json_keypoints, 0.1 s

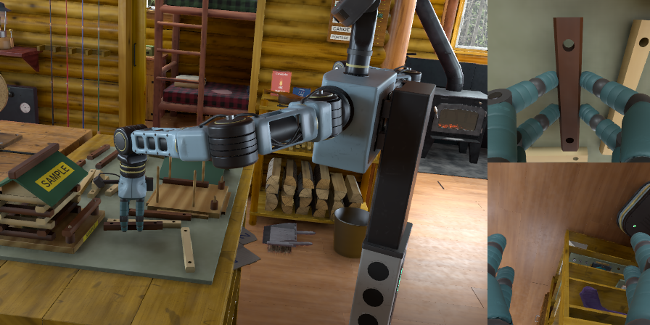R 232 -647 135, 0 0 -100, -59 81 0, 112, tips 19 -66 131, 19 66 131, -19 66 131, -19 -66 131. L 462 422 54, 0 0 -100, 56 -83 0, 16, tips 19 16 130, 19 -16 130, -19 -15 130, -19 17 130. Base. Camera -208 1324 629, 37 -87 -34, -91 -42 8
{"right": {"points": [231.8, -647.1, 255.1, 270.3, -700.3, 135.0, 193.0, -593.6, 135.1], "thumb": [18.6, -65.9, 131.1], "index": [18.6, 65.7, 131.2], "middle": [-18.6, 65.7, 131.2], "ring": [-18.6, -65.7, 131.2]}, "left": {"points": [462.1, 422.8, 174.3, 472.4, 407.6, 54.4, 452.3, 437.3, 54.2], "thumb": [18.7, 16.0, 129.7], "index": [18.6, -16.0, 130.0], "middle": [-18.6, -15.2, 129.9], "ring": [-18.6, 17.2, 130.4]}, "base": [0.0, 0.0, 0.000]}

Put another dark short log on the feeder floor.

{"right": {"points": [231.8, -647.6, 254.7, 270.3, -700.7, 134.6, 193.1, -594.0, 134.8]}, "left": {"points": [463.8, 373.9, 220.8, 469.3, 364.5, 100.8, 458.6, 382.6, 100.7], "thumb": [18.7, 3.1, 124.2], "index": [18.6, 4.2, 120.3], "middle": [-18.6, 2.6, 121.4], "ring": [-18.6, -3.9, 120.8]}}
